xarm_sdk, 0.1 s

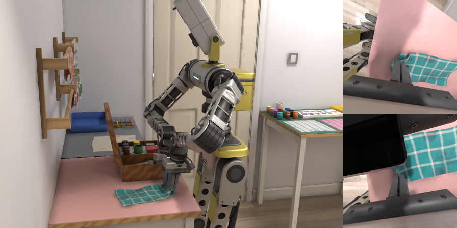R 256 85 29, 6 23 -97, 98 17 10, 2. L 245 161 40, 12 -10 -99, 98 18 10, 2. Base. Camera 572 1535 716, -22 -94 -25, -98 22 2
right.set_servo_cartesian([256.4, 85.3, 28.7, 174.2, -12.2, 101.3])
right.set_gripper_position(18)
left.set_servo_cartesian([244.9, 160.6, 39.7, 174.1, 7.0, 99.6])
left.set_gripper_position(17)
base.move(0.0, 0.0, 0.0)

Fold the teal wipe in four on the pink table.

right.set_servo_cartesian([257.3, 79.0, 23.3, 174.6, -12.1, 101.2])
right.set_gripper_position(0)
left.set_servo_cartesian([244.9, 154.5, 34.7, 174.3, 6.8, 99.4])
left.set_gripper_position(0)
base.move(-0.2, -0.1, 0.0)
